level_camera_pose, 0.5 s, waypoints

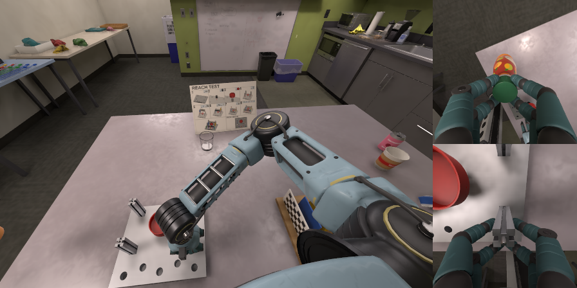R -85 569 122, 0 100 0, 100 0 10, 19, tips 19 -19 131, 19 17 131, -19 7 128, -19 -7 128. L -611 275 109, 0 100 0, 28 0 96, 16, tips 19 16 130, 19 -16 130, -19 -13 130, -19 12 130. Base. Camera 1421, 0 71 71, 100 0 0
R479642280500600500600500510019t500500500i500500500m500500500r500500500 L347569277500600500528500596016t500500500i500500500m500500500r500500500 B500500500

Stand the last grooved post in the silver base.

R479636280500600500600500509036t500493500i500509500m500517503r500483503 L347568277500600500529500596000t499475487i506536475m507528483r507471483
